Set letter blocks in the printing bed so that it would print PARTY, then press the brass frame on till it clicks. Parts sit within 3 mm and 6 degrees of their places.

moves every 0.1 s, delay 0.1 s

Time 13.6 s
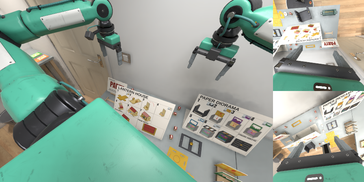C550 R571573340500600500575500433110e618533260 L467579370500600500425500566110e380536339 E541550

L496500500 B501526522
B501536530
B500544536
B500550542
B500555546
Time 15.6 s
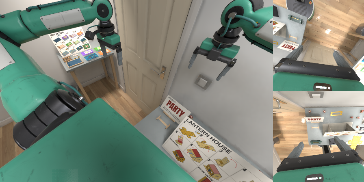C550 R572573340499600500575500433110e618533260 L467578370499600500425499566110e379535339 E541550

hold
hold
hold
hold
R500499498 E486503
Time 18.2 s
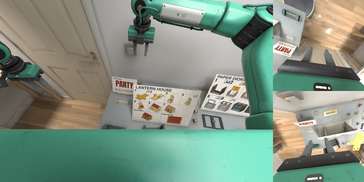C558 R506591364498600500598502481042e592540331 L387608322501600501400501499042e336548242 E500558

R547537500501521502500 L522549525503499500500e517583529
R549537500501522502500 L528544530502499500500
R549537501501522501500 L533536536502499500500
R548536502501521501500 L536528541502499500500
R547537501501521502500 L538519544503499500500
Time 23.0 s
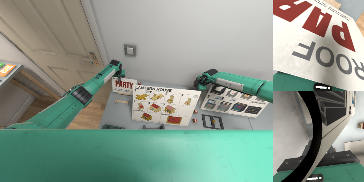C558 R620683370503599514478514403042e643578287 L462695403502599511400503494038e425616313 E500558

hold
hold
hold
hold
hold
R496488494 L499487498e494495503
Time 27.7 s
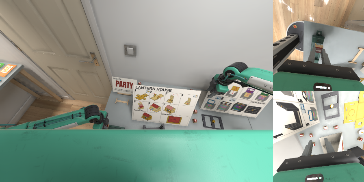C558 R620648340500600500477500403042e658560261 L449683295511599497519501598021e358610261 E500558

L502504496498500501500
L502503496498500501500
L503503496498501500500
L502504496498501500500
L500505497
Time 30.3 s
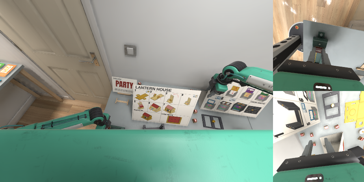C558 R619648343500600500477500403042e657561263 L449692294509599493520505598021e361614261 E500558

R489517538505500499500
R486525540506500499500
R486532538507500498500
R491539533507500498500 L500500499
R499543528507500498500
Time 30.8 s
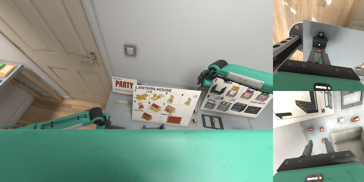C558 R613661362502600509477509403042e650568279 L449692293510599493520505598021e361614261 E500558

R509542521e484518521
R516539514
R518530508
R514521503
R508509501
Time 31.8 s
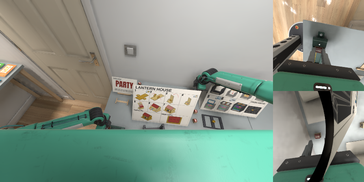C558 R621683372504599514477515404040e642579288 L450692293510599493520505598021e361614261 E500558

R500526508499500494500
R500522503
R500512499
hold
hold
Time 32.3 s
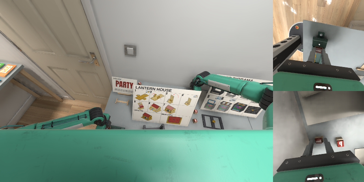C558 R621694375510599513478515404038e635586294 L450692293510599492520506598021e361614261 E500558

hold
R500499499500500500474
hold
hold
hold
hold
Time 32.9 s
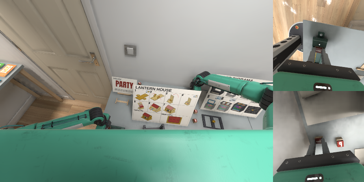C558 R621694375510599513478515404021e636586294 L450692293510599493520505598021e361614261 E500558

R499499499
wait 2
R498487498 L499500499500500500515
R495473497500499500500 L499498499500500500521
R486460493500496500500 L499489499
R476453488500493500500 L498478500
R470449485500488500500 L489468505501500501500
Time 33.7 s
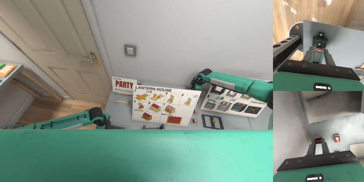C558 R618685373510599514481515403021e639581291 L449690293509599492520506598042e361614261 E500558

R467448483499483500500 L477465510
R465449483499477500500e510477493 L464471517501500502500
R465449483499471500500 L455480522502500503500
R465450482499467500500 L451484524502500503500
R464450482499465500500 L450485524502500503500
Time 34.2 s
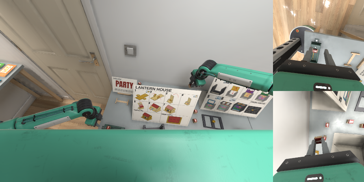C558 R601658365505599516516515402021e647568285 L435676301506600495520504598042e351600261 E500558

R462451481499465500500 L450485524503500503500
R461453480499465500500 L451485524503500502500
R458456479499464500500 L453486522502500502500
R455460477499464500500e496488510 L457488521502499502500
R452466475499464500500e492489516 L467495516
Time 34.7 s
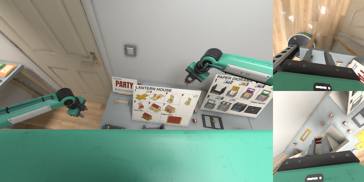C558 R581633355495599515571514431021e649560283 L409668314502600499520501598042e342583256 E500558

R449473473499464500500e488493521 L478502510501500501500
R447483472499464500500e483496527 L489504504
R445491471499464501500
R445501470500464500500
R446509469500465500500
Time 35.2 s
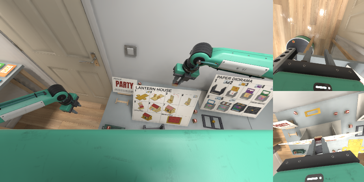C558 R554622341488599509599513490021e643557294 L399669319500600500520500598042e341579254 E500558

R448517470499465500500
R450522472499465501500e463513536
R452527472500465501500e460516534
R453529473500465500500e456519533
R454530473500465500500e452520531
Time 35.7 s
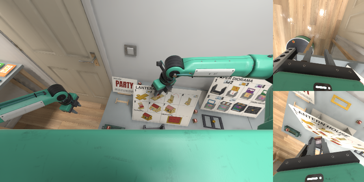C558 R526631326486599499584513553021e625563313 L399668319500600500520500598042e341578254 E500558

R454531473500466500500e449521528
R454531474501468501500e447521524
R454531474501471501500
R455531474500476501500
R455531475500481500500
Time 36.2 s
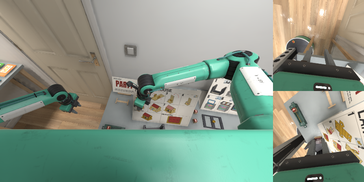C558 R501648313489599491538512592021e597575327 L399668319500600500520500598042e341578254 E500558

R454531476500487500500
R454531476501492501500
R454531477
R455532477
R457533478
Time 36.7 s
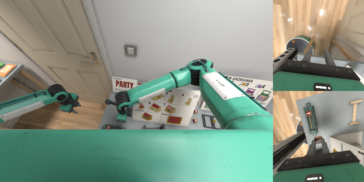C558 R476666300492599489517512598021e567589330 L399668319500600500520500598042e342578254 E500558

R461532480
R470527486
R481521490
R492511495
R499503498500500500500
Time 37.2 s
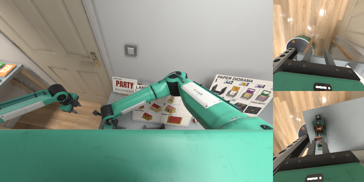C558 R457682292492599489517512598021e547600323 L400668319500600500520500598042e342579254 E500558

hold
hold
hold
hold
R502499500 L502499499
R503500500 L503499499
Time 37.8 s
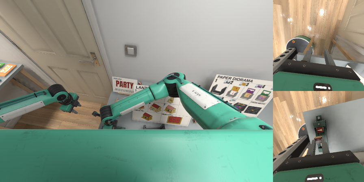C558 R457683292492599489517512598021e546601323 L400668319500600500520500598042e342579254 E500558

R503500499
hold
hold
hold
R500500500501500500500
R498501501503500500500
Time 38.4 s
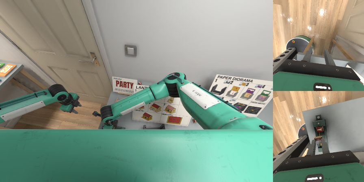C558 R457683292492599489517512598021e547601323 L400668319500600500520500598042e342579254 E500558

R497502502504500500500
R498503502504500500500
R498503502504500500500
R497503502504500500500
R498503501
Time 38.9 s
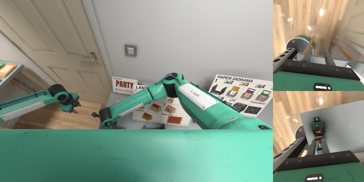C558 R455685293492600496517505598021e544601322 L400668319500600500520500598042e342579254 E500558

R500504500
R500504499
R500504499
R499504499
R499504500
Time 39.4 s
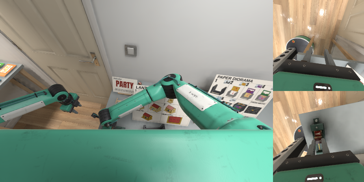C558 R455687293492600497517504598021e543602321 L400668319500600500520500598042e342579254 E500558

R500504500
R501505499
R501505499
R501505499
R501505499
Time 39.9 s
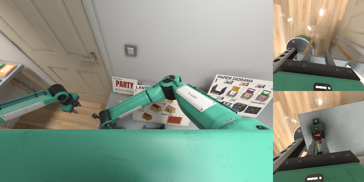C558 R454690294492600497517504598021e542603321 L400668319500600500520500598042e342579254 E500558

R501505499
R501505499
R501499499
hold
hold
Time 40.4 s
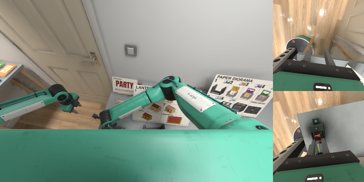C558 R454691294492600497517504598021e542604320 L400668319500600500520500598042e342579255 E500558

hold
hold
hold
R501499499500500500515
hold
hold
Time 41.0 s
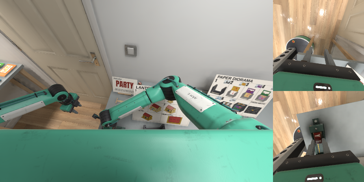C558 R454691294492600497517504598035e542604320 L400668319500600500520500598042e342579254 E500558

hold
R501496499500500500506
R501485499
R501472501500501500500
R503457504500504500500
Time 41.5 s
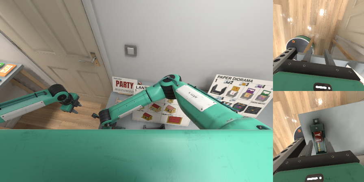C558 R454687294492600497518504598042e542602321 L400668319500600500520500598042e342579254 E500558

R506447508500508500500
R510443515500514501500e518476515
R514444521500519501500e523479513
R518447527500525500500
R520449531500529501500
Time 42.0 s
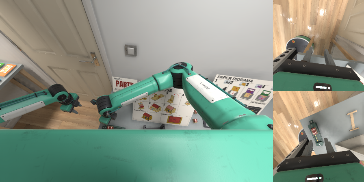C558 R459659301490600499540505591042e550590328 L400668319500600500520500598042e342579254 E500558

R522453536500531501500
R524457539499531501500
R526460542500531501500
R528462544500531501500
R530465544500531501500
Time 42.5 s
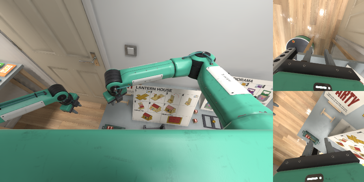C558 R471636322489599505583506555042e567579333 L400668319500600500520500598042e342579254 E500558

R531468544501530501500
R534473544501530501500
R538477544501530500500
R544486542501531500500
R548497538502531501500e534501490
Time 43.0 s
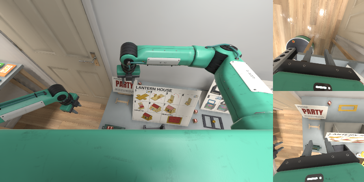C558 R489621346492599511600508502042e584571332 L400668319500600500520500598042e342579254 E500558

R550515530502530501500e535512486
R546529524501530500500
R535541525501530500500
R523546530502528500500
R512549534502524500500
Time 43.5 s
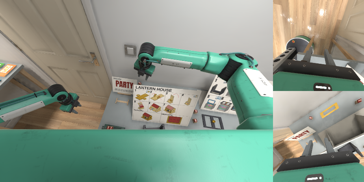C558 R511634363499599516585509448042e599576326 L399668319500600500520500598042e341579254 E500558

R504548537502518500500
R497547539501512500500
R493545539501507500500
R490543539
R489539536
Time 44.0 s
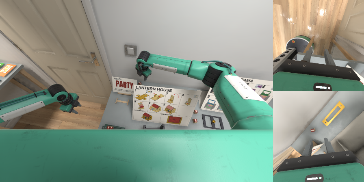C558 R511660383504599516569509428042e589588326 L400668319500600500520500598042e342579254 E500558

R490530528
R492521519
R496509509
R499501502
hold
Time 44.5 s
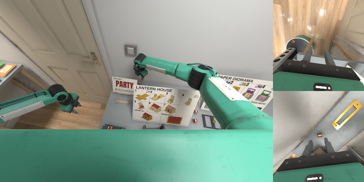C558 R508672394504599516569510428042e575593327 L400668319500600500520500598042e342579254 E500558

hold
hold
hold
R499499499
R499499499
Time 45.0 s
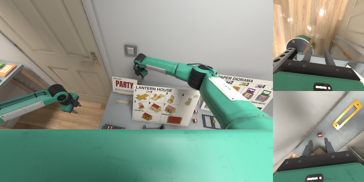C558 R508672395503598517569510428042e575593327 L400668319500600500520500598042e342579254 E500558

hold
hold
R503512497500500500496
R504527495500501501500
R503539498
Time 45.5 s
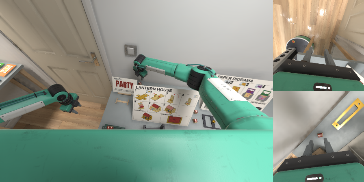C558 R508676394503599517569510428038e574594327 L400668319500600500520500598042e342579254 E500558

R501541504
R499535503501500500500
R499525501
R501513500
hold
